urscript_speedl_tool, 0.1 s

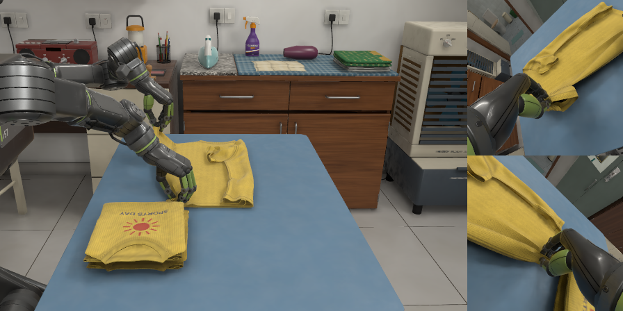R -127 503 988, -1 100 0, 100 1 5, 2, tips 16 41 122, 21 57 123, 4 59 123, -12 57 121, -28 59 109. L -211 429 1279, -10 99 0, -99 -10 -5, 0, tips 16 -46 122, 18 -59 126, 4 -53 124, -12 -50 122, -28 -51 109. Base. Camera 517, 1 37 93, 100 -2 0

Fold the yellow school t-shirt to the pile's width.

speedl(in_tool([0.000, 0.004, 0.009, 0.00, 0.00, 0.00]), a=5) # right
rq_move(255) # right
set_thumb([0.000, 0.002, -0.011]) # right
set_index([0.000, -0.013, -0.009]) # right
set_middle([-0.001, -0.001, -0.010]) # right
set_ring([0.000, 0.000, 0.000]) # right
set_little([0.000, 0.000, 0.000]) # right
speedl(in_tool([0.000, 0.000, 0.000, 0.00, 0.00, 0.00]), a=5) # left
rq_move(255) # left
set_thumb([0.000, 0.000, 0.000]) # left
set_index([0.000, 0.000, 0.000]) # left
set_middle([0.000, 0.000, 0.000]) # left
set_ring([0.000, 0.000, 0.000]) # left
set_little([0.000, 0.000, 0.000]) # left
set_base([0.000, 0.000, 0.00])
